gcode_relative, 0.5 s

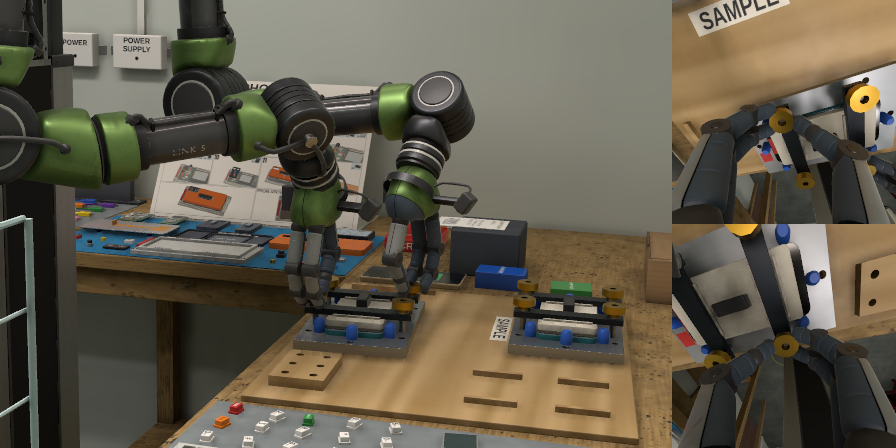R 316 36 62, 1 0 -100, -12 -99 0, 16, tips 0 -17 144, 12 17 146, -12 15 146. L 419 124 63, 1 0 -100, -33 -95 0, 16, tips 0 17 144, 12 -17 146, -12 -16 146. Base. Camera 669 -1224 411, -25 95 -20, 97 26 3

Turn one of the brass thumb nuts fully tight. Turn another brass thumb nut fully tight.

T1 G91 G1 X0.0 Y0.0 Z0.0 A-0.2 B0.2 C-0.1 S1.1
T2 G91 G1 X0.8 Y0.2 Z0.2 A0.0 B0.2 C-0.4 S0.8
